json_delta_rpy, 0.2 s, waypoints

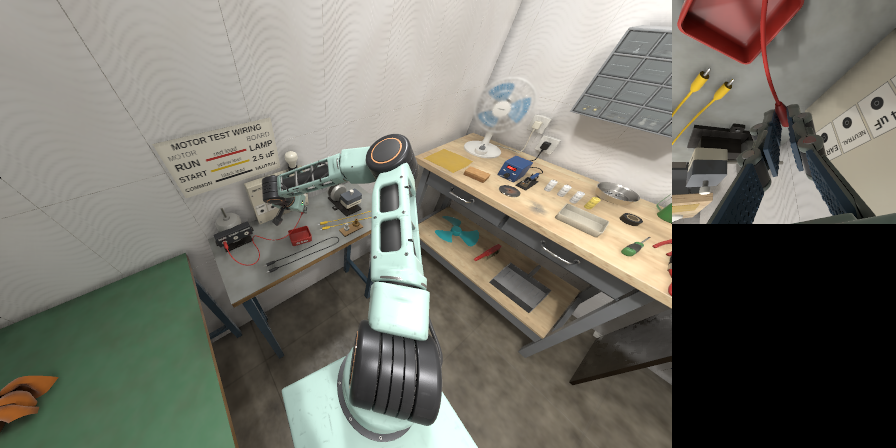R 679 -58 96, 48 -37 -80, 61 79 -1, 10. Camera -6 101 716, 63 -29 -72, -42 -91 0

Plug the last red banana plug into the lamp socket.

{"arm": {"position": {"x": 0.2, "y": 34.0, "z": 4.0}, "rotation": {"roll": 0.4, "pitch": -0.3, "yaw": 14.0}, "grip": 0.00}}
